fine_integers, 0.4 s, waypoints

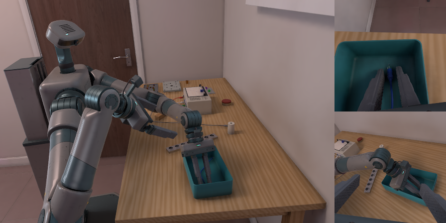R 408 -416 321, 64 51 -58, 33 -86 -39, 128. L 555 -422 23, 5 -57 -82, -100 -8 0, 26. Base. Camera 318 -1188 712, 13 90 -42, 98 -17 -7
40779,-41566,32146,-24068,-2169,-10413,12800,55484,-42199,2332,19579,-18076,6127,2562,0,0,0

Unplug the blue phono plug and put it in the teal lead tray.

40774,-41579,32141,-24072,-2178,-10427,12800,55153,-38185,12433,19382,-17831,6427,2562,-1,-6,-3
